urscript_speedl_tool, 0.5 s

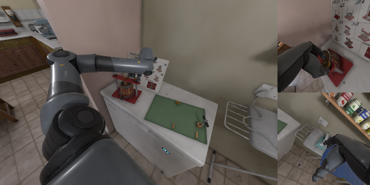R 586 223 -47, 0 100 0, 67 0 75, 96, tips 17 -13 122, 29 106 123, 6 107 125, -18 107 121. L -23 387 555, 0 100 0, 72 -1 -69, 13, tips 17 -26 124, 25 -66 125, 6 -44 75, -13 -40 66. Base. Head 42 43. Camera 588, 0 69 73, 100 0 0

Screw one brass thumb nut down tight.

speedl(in_tool([0.000, 0.000, 0.000, 0.00, 0.00, 0.00]), a=5) # right
rq_move(0) # right
set_thumb([0.000, 0.000, 0.000]) # right
set_index([0.000, 0.000, 0.000]) # right
set_middle([0.000, 0.000, 0.000]) # right
set_ring([0.000, 0.000, 0.000]) # right
speedl(in_tool([0.000, 0.000, 0.000, 0.00, 0.00, 0.00]), a=5) # left
rq_move(255) # left
set_thumb([0.008, -0.052, -0.026]) # left
set_index([-0.004, 0.048, -0.032]) # left
set_middle([0.000, -0.001, -0.010]) # left
set_ring([0.000, 0.000, -0.009]) # left
set_base([0.000, 0.000, 0.000])
set_head([0.00, 0.00])
